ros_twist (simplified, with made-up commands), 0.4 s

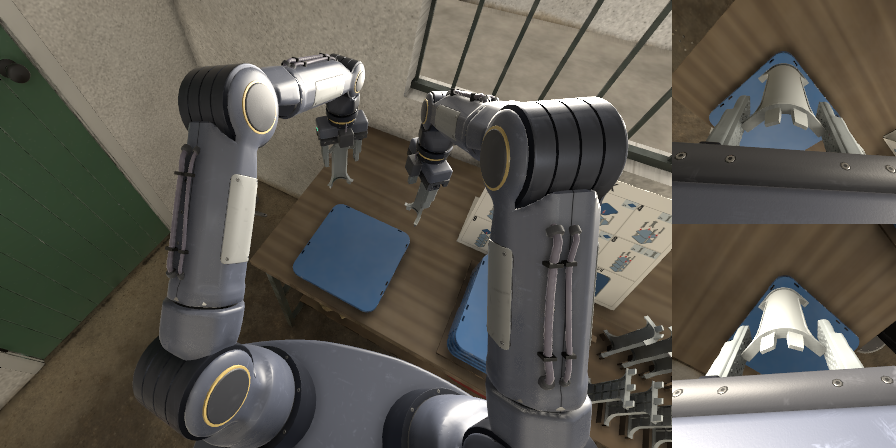R 554 -69 235, -1 0 -100, -88 -47 1, 67. L 615 132 238, 0 0 -100, 47 -88 0, 67. Base. Camera 42 16 834, 53 12 -84, 22 -98 0

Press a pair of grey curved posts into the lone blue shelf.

right_twist: {linear: {x: -0.009, y: 0.007, z: -0.194}, angular: {x: 0.00, y: 0.00, z: 0.00}}
right_gripper: {position: 0.057}
left_twist: {linear: {x: -0.010, y: -0.007, z: -0.195}, angular: {x: 0.00, y: 0.00, z: 0.00}}
left_gripper: {position: 0.057}
cmd_vel: {linear: {x: 0.000, y: 0.000}, angular: {z: 0.000}}
